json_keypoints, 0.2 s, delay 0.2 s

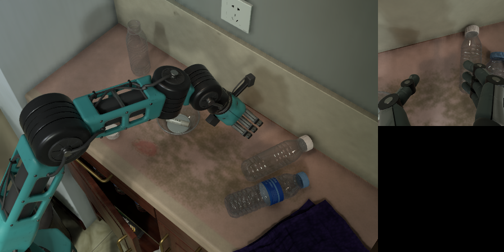R 295 -567 1133, 21 -48 -85, -85 -52 9, 67, tips 0 -42 122, 19 40 123, 0 40 123, -19 40 123. Camera -350 -408 2071, 56 -2 -83, -7 -100 -2
{"arm": {"points": [269.9, -508.9, 1235.4, 331.9, -544.4, 1129.6, 258.4, -589.8, 1137.4], "thumb": [0.0, -41.8, 121.8], "index": [19.3, 40.1, 123.3], "middle": [0.0, 39.7, 123.4], "ring": [-19.3, 39.9, 123.2]}}

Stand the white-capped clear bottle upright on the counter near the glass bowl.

{"arm": {"points": [229.7, -580.9, 1217.8, 282.7, -612.3, 1105.9, 204.7, -650.6, 1113.8], "thumb": [0.0, -41.6, 122.2], "index": [19.3, 40.4, 123.3], "middle": [0.0, 40.1, 123.4]}}
